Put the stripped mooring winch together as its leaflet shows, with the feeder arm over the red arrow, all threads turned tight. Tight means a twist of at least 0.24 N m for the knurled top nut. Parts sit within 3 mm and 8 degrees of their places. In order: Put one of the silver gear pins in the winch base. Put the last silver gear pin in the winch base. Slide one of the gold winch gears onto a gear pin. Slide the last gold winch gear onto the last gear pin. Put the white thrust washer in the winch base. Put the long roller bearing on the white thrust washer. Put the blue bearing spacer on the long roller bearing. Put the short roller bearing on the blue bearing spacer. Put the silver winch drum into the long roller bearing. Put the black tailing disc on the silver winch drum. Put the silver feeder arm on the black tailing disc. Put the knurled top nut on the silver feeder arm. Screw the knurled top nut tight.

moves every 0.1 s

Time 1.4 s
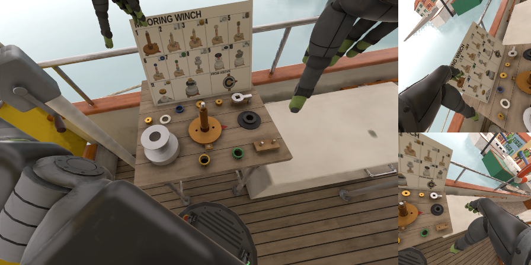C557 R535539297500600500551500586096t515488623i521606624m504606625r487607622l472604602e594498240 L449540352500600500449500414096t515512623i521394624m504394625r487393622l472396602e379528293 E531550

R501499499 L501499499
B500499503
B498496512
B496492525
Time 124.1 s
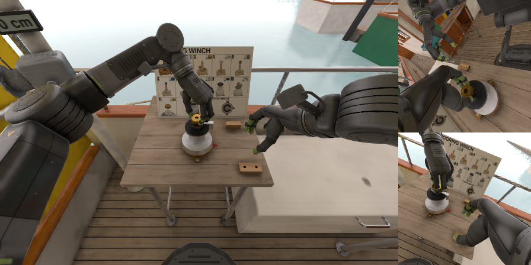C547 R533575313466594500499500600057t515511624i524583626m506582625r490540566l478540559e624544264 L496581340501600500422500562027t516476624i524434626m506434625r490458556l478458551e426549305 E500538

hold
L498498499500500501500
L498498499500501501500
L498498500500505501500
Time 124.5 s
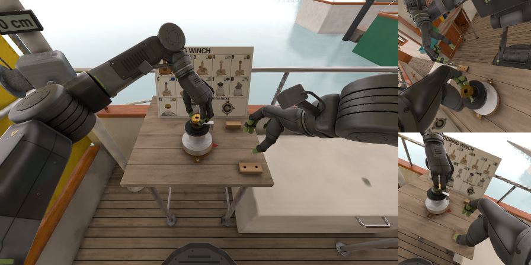C547 R533575313466594500499500600057t515511624i524583626m506582625r490540566l478540559e624544264 L496581340501600500423500564027t515476624i524434626m506433625r490457556l478458550e427549305 E500538

L498498500500509501500
L498498499500510501500
L498498499500509500500
L498498499500506500500
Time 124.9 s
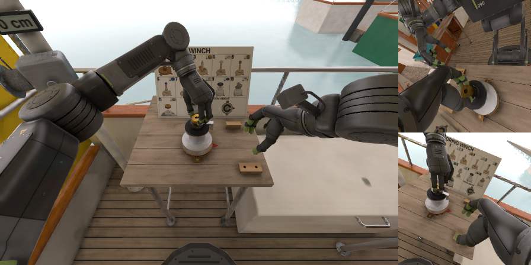C547 R533575313466594500499500600057t515511624i524583626m506582625r490540566l478540559e624544264 L496581340501600500433500574027t515476624i524434626m506433625r490457556l478458550e431549306 E500538

hold
hold
L498498500500498501500t500479494i498513496m500511496
L498498500500494501500t500494499i500504499m500503499e495496499
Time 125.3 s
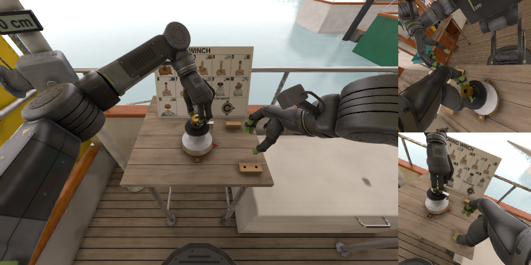C547 R533575313466594500499500600057t515511624i524583626m506582625r490540566l478540559e624544264 L496581340501600500434500575027t515476624i524434626m506433625r490457556l478458550e432549306 E500538

L498498500500476501500t500501500i500499500m500499500
L499498500500457501500t501501500i500499500m500499500
L498499500500446500500t501502500i499499500m500499500e448498486
L499499499500444499500t500503500i499499500m500499500
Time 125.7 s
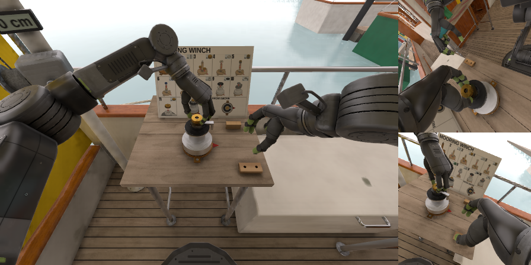C547 R533575313466594500499500600057t515511624i524583626m506582625r490540566l478540559e624544264 L496580340499600500409499542031t515477624i524431626m506431626r490457556l478458550e417548302 E500538

L499498499500447499500t500504500i499496500m500496500r500501502l500501501
L500498499500451499500t500502500i500496499m500497499r500502504l500501503e473475485
L500499499500453499500i500497499r500504505l501502506
L500499499500455499500t500499500i500499500m501499500r500502506l501501504
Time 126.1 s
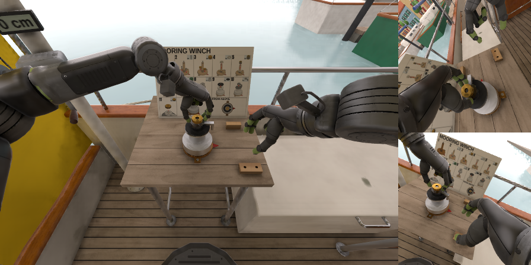C547 R534575313466594500499500600057t515511624i524583626m506582625r490540566l478540559e625545264 L496581340499600500405499469039t515480624i523427625m506427625r490458559l478459552e405539296 E500538

L500499499500456500500i500501500r500500504l501502504
L500498499500456500500i500501500r500499503l501502503e510467496
L500499499501455500500r500500502l500501503
L499498500501452500500r500500502e527472502
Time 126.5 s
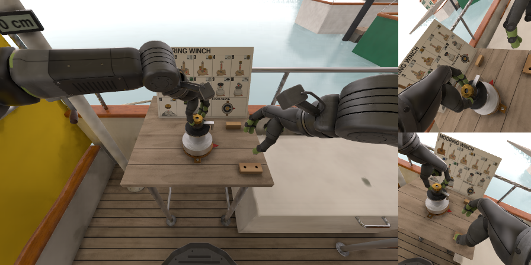C547 R534576313466594500499500600057t515511624i524583626m506582625r490540566l478540559e625545264 L496581340500600500451500413038t515480624i524427625m507426626r490460564l479462558e408527295 E500538

L500499500500448500500r500500502
L500499500500444500500e546479507
L499499499500443500500
L499498499500443500500
